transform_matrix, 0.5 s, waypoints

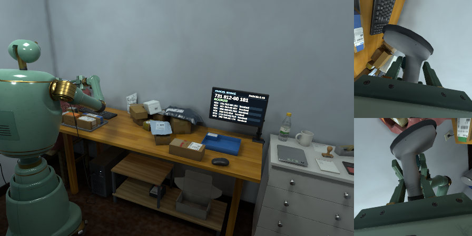R 558 23 319, -3 97 -24, -43 -23 -87, 36. L 595 40 296, 74 -64 -22, 45 21 87, 52. Base. Camera -1092 -1000 786, 93 9 -37, 12 -99 6
right matrix: 0.902 -0.432 -0.029 0.558 -0.079 -0.229 0.970 0.023 -0.425 -0.873 -0.240 0.319; gripper: 0.036
left matrix: 0.505 0.446 0.739 0.595 0.741 0.215 -0.636 0.040 -0.443 0.869 -0.222 0.296; gripper: 0.052
base: 0.000 0.000 0.000

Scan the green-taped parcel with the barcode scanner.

right matrix: 0.705 -0.490 0.513 0.551 -0.563 0.054 0.825 0.079 -0.432 -0.870 -0.238 0.317; gripper: 0.026
left matrix: 0.829 0.501 0.250 0.593 0.329 -0.074 -0.942 0.075 -0.453 0.862 -0.226 0.293
